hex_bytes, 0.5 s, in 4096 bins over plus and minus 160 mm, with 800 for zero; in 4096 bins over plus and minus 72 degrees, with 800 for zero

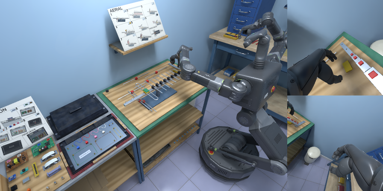R 815 615 1394, -6 99 8, -54 -10 84, 28, tips 15 25 124, 24 68 125, 7 68 125, -10 40 66, -21 39 60. L 255 834 1382, -1 100 0, 53 0 -85, 59, tips 15 -10 124, 23 -84 125, 6 -84 125, -10 -40 66, -21 -39 59. Base. Camera 1739, -4 66 75, 100 6 0

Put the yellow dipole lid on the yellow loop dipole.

800800800800800800B5E8008008008008008008008008008008008008008008008EF78AA24801805812631800800800800800800800800800800800800800800800800800800
